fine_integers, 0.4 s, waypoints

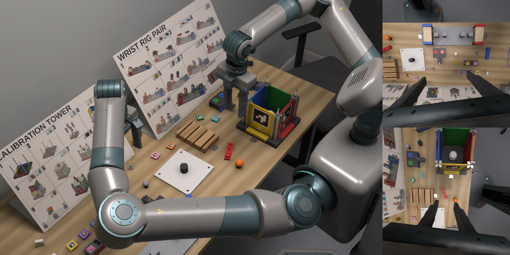R 490 3 220, -1 0 -100, -100 -3 1, 48. L 541 421 258, 0 0 -100, -29 96 0, 128. Base. Camera -248 848 1275, 53 -46 -71, -68 -73 -3
48987,346,21972,22518,-21805,-78,4799,54121,42060,25771,4559,-31058,-7,12800,0,0,0

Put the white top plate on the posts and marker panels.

53420,15876,13609,21702,-22789,-73,4799,54116,42050,25777,4557,-31058,15,12800,-21,6,4
